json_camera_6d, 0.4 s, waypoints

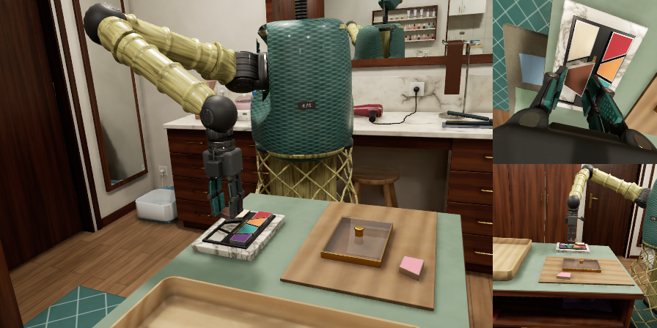R -48 106 996, 7 95 29, 89 7 -45, 38. Base. Camera 464, -7 -95 -29
{"arm": {"position": [-0.048, 0.106, 0.996], "rotation": [0.450, -0.288, 0.845, 0.891, 0.073, -0.449], "gripper": 0.038}, "base": [0.000, 0.000, 0.000]}

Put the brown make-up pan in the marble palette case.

{"arm": {"position": [-0.051, 0.117, 0.999], "rotation": [0.426, -0.288, 0.857, 0.902, 0.065, -0.427], "gripper": 0.022}, "base": [0.000, 0.000, 0.000]}
